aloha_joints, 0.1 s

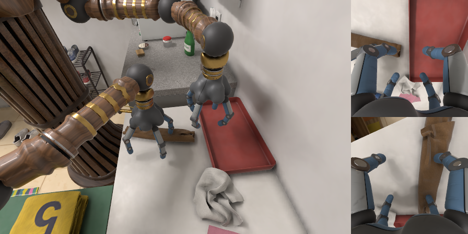R joints 39 80 -94 117 76 -98 24, 583 -124 863, 2 -13 -99, 59 80 -9, 165, tips 0 -92 179, 93 0 179, 0 92 179, -92 0 179. L joints 15 89 -86 73 87 -94 -52, 781 -8 959, 0 0 -100, 34 94 0, 100, tips 0 60 179, 59 0 179, 0 -59 179, -60 0 179. Torso joints 252. Base. Camera 834 -444 1419, -26 62 -74, 94 33 -5
[0.268, 1.548, -1.500, 1.283, 1.525, -1.633, -0.908, 0.51, 0.000, 0.060, 0.179, 0.059, 0.000, 0.179, 0.000, -0.059, 0.179, -0.060, 0.000, 0.179, 0.674, 1.388, -1.640, 2.040, 1.324, -1.717, 0.425, 0.84, 0.000, -0.092, 0.179, 0.093, 0.000, 0.179, 0.000, 0.092, 0.179, -0.092, 0.000, 0.179, 0.252, 0.000, 0.000, 0.000]

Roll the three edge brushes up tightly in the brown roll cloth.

[0.268, 1.548, -1.500, 1.282, 1.525, -1.633, -0.909, 0.51, 0.000, 0.060, 0.179, 0.059, 0.000, 0.179, 0.000, -0.060, 0.179, -0.060, 0.000, 0.179, 0.647, 1.386, -1.641, 2.032, 1.321, -1.726, 0.446, 0.84, 0.000, -0.092, 0.179, 0.092, 0.001, 0.180, 0.000, 0.092, 0.179, -0.092, 0.000, 0.179, 0.252, 0.000, 0.000, 0.000]
